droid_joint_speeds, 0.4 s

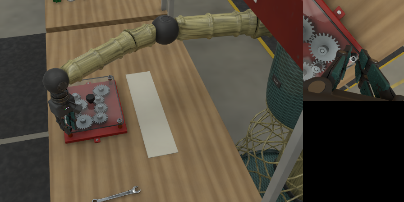R joints 91 8 87 38 94 89 -94, 1021 -48 77, -1 1 -100, 83 56 0, 20. Torso joints 619. Base. Camera 904 879 1090, -16 -69 -71, -98 22 0

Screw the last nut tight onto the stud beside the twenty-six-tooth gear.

[0.00, -0.01, 0.01, -0.02, 0.00, 0.00, -1.40, 1.00, 0.000, 0.000, 0.000, 0.000]
